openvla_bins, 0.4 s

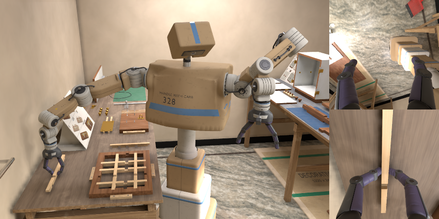R -568 329 1514, 1 94 35, 100 -4 8, 9, tips 0 -11 145, 0 14 146. L 372 134 1170, 1 94 35, -94 -11 33, 126, tips 0 75 146, 0 -74 147. Base. Camera 849, -1 -94 -35

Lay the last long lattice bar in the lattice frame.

129 116 124 128 128 128 0 128 128 128 128 128 128 128 128 128 128 128 128 255 128 128 128 128 128 128 128 128 128
